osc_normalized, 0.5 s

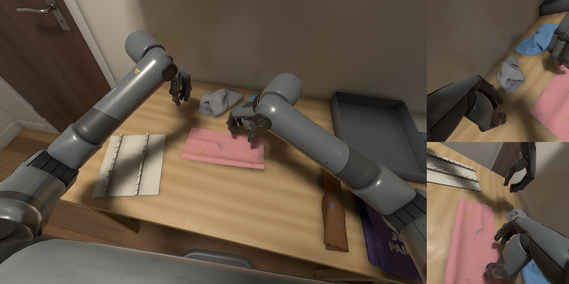R 522 -29 71, -9 -11 -99, 62 77 -14, 52, tips 17 13 123, 27 80 125, 6 81 125, -16 81 121. L 607 191 113, -15 4 -99, -92 36 15, 18, tips 17 -29 124, 25 -64 125, 6 -64 124, -14 -64 121. Base. Head 8 55. Camera 121 10 580, 57 8 -82, 14 -99 0

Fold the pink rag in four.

[-0.051, 0.165, -0.100, 0.115, -0.051, 0.483, -0.08, 0.000, 0.000, 0.000, 0.000, 0.000, 0.000, 0.000, 0.000, 0.000, 0.000, 0.000, 0.000, 0.072, 0.124, 0.034, -0.045, -0.106, -0.118, 0.61, 0.000, 0.000, 0.000, 0.000, 0.000, 0.000, 0.000, 0.000, 0.000, 0.000, 0.000, 0.000, 0.000, 0.000, 0.000, 0.000, 0.000]
